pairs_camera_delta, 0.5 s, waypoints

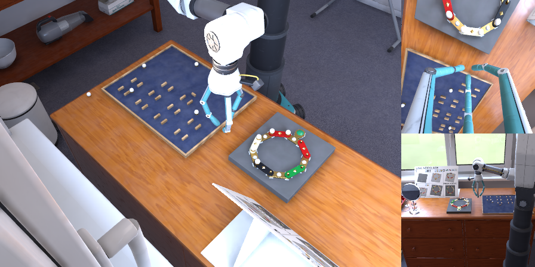R 64 -27 1006, 3 64 77, -76 52 -40, 21, tips 0 -17 199, 14 8 199, -14 8 199. Base. Camera 837, -3 -63 -78

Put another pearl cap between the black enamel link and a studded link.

position x=-76 y=-61 z=+71 rotation rx=+0.4 ry=-0.1 rz=+0.1 grip=-1 thumb thumb_x=+0 thumb_y=+0 thumb_z=+0 index index_x=+0 index_y=+0 index_z=+0 middle middle_x=+0 middle_y=+0 middle_z=+0 | base forward=+0 left=+0 turn_left=+0.0
